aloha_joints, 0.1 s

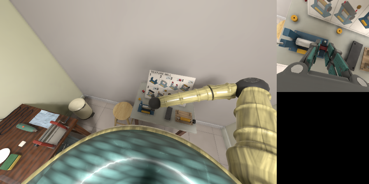R joints 86 29 60 125 41 74 112, 575 -12 103, 43 0 -91, -1 -100 -1, 24. Torso joints 821. Camera 123 17 863, 60 15 -78, 24 -97 0
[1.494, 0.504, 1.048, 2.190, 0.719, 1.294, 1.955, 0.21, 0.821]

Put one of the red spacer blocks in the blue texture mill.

[1.488, 0.502, 1.044, 2.184, 0.712, 1.292, 1.956, 0.17, 0.821]
